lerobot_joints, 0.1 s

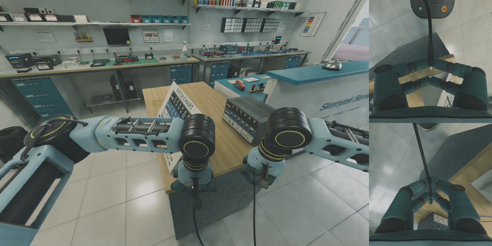R joints 100 66 -87 133 95 -97 6, 369 -221 972, 9 -5 -99, 50 87 0, 0, tips 18 -3 132, 19 7 132, -19 9 131, -19 -9 131. L joints 93 15 -82 114 94 -98 9, 332 -20 970, 5 0 -100, 0 100 0, 5, tips 19 11 108, 19 -11 108, -19 -6 107, -19 6 107. Torso joints 642. Base. Camera 140 1 1357, 80 2 -60, 2 -100 0
{"right_j1.pos": 99.9, "right_j2.pos": 66.3, "right_j3.pos": -87.3, "right_j4.pos": 132.9, "right_j5.pos": 94.6, "right_j6.pos": -96.5, "right_j7.pos": 6.5, "right_grip.pos": 0, "right_thumb_x.pos": 18.2, "right_thumb_y.pos": -3.1, "right_thumb_z.pos": 131.7, "right_index_x.pos": 18.6, "right_index_y.pos": 6.8, "right_index_z.pos": 132.5, "right_middle_x.pos": -18.6, "right_middle_y.pos": 8.8, "right_middle_z.pos": 130.6, "right_ring_x.pos": -18.6, "right_ring_y.pos": -8.7, "right_ring_z.pos": 130.8, "left_j1.pos": 93.5, "left_j2.pos": 15.4, "left_j3.pos": -81.9, "left_j4.pos": 114.4, "left_j5.pos": 93.7, "left_j6.pos": -97.5, "left_j7.pos": 9.2, "left_grip.pos": 5, "left_thumb_x.pos": 18.7, "left_thumb_y.pos": 11.0, "left_thumb_z.pos": 107.8, "left_index_x.pos": 18.6, "left_index_y.pos": -10.6, "left_index_z.pos": 107.9, "left_middle_x.pos": -18.6, "left_middle_y.pos": -6.4, "left_middle_z.pos": 107.3, "left_ring_x.pos": -18.6, "left_ring_y.pos": 5.8, "left_ring_z.pos": 107.4, "t1.pos": 642.3, "forward.pos": 0.0, "left.pos": 0.0, "turn_left.pos": 0.0}

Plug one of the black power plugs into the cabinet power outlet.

{"right_j1.pos": 99.9, "right_j2.pos": 66.4, "right_j3.pos": -87.3, "right_j4.pos": 132.9, "right_j5.pos": 94.6, "right_j6.pos": -96.5, "right_j7.pos": 6.4, "right_grip.pos": 0, "right_thumb_x.pos": 18.2, "right_thumb_y.pos": 14.8, "right_thumb_z.pos": 121.8, "right_index_x.pos": 18.6, "right_index_y.pos": -20.3, "right_index_z.pos": 116.4, "right_middle_x.pos": -18.6, "right_middle_y.pos": -14.0, "right_middle_z.pos": 117.7, "right_ring_x.pos": -18.6, "right_ring_y.pos": 14.2, "right_ring_z.pos": 117.8, "left_j1.pos": 93.5, "left_j2.pos": 15.3, "left_j3.pos": -81.9, "left_j4.pos": 114.3, "left_j5.pos": 93.7, "left_j6.pos": -97.5, "left_j7.pos": 9.2, "left_grip.pos": 0, "left_thumb_x.pos": 18.7, "left_thumb_y.pos": 8.4, "left_thumb_z.pos": 106.4, "left_index_x.pos": 18.6, "left_index_y.pos": -6.4, "left_index_z.pos": 105.4, "left_middle_x.pos": -18.6, "left_middle_y.pos": -3.4, "left_middle_z.pos": 105.0, "left_ring_x.pos": -18.6, "left_ring_y.pos": 2.5, "left_ring_z.pos": 105.0, "t1.pos": 642.3, "forward.pos": 2.2, "left.pos": -9.4, "turn_left.pos": 0.8}
